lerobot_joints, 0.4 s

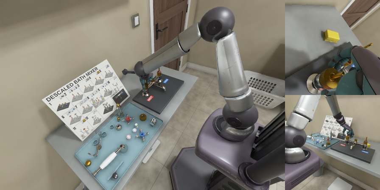R joints 5 32 18 98 -59 53 106, 581 -19 924, 0 0 -100, 52 -85 0, 49, tips 15 15 124, 24 79 125, 6 79 125, -10 40 63, -22 39 59. Torso joints 632. Base. Camera 121 470 1504, 50 -50 -71, -76 -65 -9
{"j1.pos": 4.8, "j2.pos": 31.6, "j3.pos": 17.8, "j4.pos": 97.9, "j5.pos": -58.9, "j6.pos": 53.0, "j7.pos": 105.9, "grip.pos": 51, "thumb_x.pos": 14.6, "thumb_y.pos": 15.3, "thumb_z.pos": 124.0, "index_x.pos": 23.8, "index_y.pos": 78.9, "index_z.pos": 125.0, "middle_x.pos": 6.1, "middle_y.pos": 78.7, "middle_z.pos": 125.4, "ring_x.pos": -9.7, "ring_y.pos": 40.3, "ring_z.pos": 63.4, "little_x.pos": -21.7, "little_y.pos": 39.3, "little_z.pos": 58.5, "t1.pos": 631.9, "forward.pos": 0.0, "left.pos": 0.0, "turn_left.pos": 0.0}

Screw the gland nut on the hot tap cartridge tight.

{"j1.pos": 18.6, "j2.pos": 26.2, "j3.pos": 23.8, "j4.pos": 107.6, "j5.pos": -64.4, "j6.pos": 24.1, "j7.pos": 73.9, "grip.pos": 39, "thumb_x.pos": 14.6, "thumb_y.pos": 20.1, "thumb_z.pos": 124.0, "index_x.pos": 23.8, "index_y.pos": 72.5, "index_z.pos": 125.0, "middle_x.pos": 6.1, "middle_y.pos": 71.2, "middle_z.pos": 125.4, "ring_x.pos": -9.7, "ring_y.pos": 40.3, "ring_z.pos": 66.1, "little_x.pos": -21.4, "little_y.pos": 39.3, "little_z.pos": 58.9, "t1.pos": 632.0, "forward.pos": 0.0, "left.pos": -0.1, "turn_left.pos": 0.0}
